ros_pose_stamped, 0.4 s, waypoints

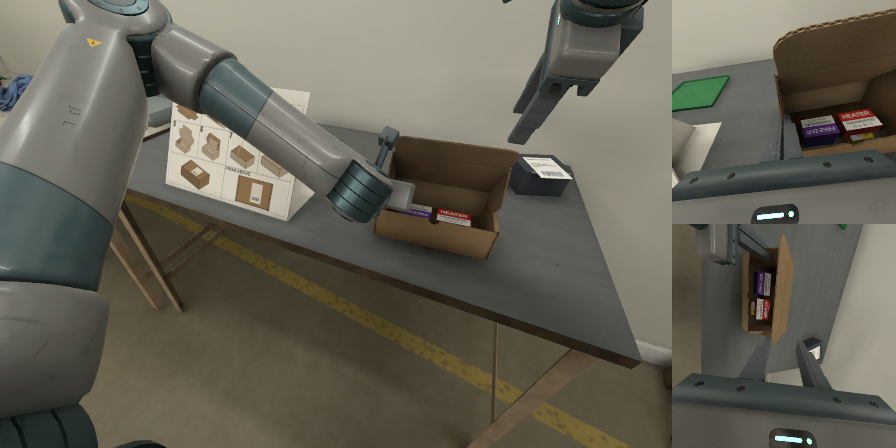R 638 -84 286, 53 1 -85, 85 -3 53, 46. L 673 112 101, 87 -1 -50, -2 -100 -2, 2. Base. Head 20 39. Camera 135 30 437, 73 27 -63, 35 -94 0
right_pose: {position: {x: 0.6385, y: -0.0843, z: 0.2865}, orientation: {x: 0.688, y: 0.672, z: 0.201, w: 0.187}}
right_gripper: {position: 0.0458}
left_pose: {position: {x: 0.6733, y: 0.1118, z: 0.1009}, orientation: {x: -0.866, y: 0.013, z: -0.499, w: 0.004}}
left_gripper: {position: 0.0018}
base: {forward: 0.0000, left: 0.0000, turn_left: 0.000}
head: {pan: 0.357, tilt: 0.681}

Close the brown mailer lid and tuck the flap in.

right_pose: {position: {x: 0.6827, y: -0.0098, z: 0.2523}, orientation: {x: 0.679, y: 0.681, z: 0.195, w: 0.194}}
right_gripper: {position: 0.0488}
left_pose: {position: {x: 0.6732, y: 0.1123, z: 0.1004}, orientation: {x: -0.867, y: 0.012, z: -0.498, w: 0.002}}
left_gripper: {position: 0.0004}
base: {forward: 0.0000, left: 0.0002, turn_left: 0.000}
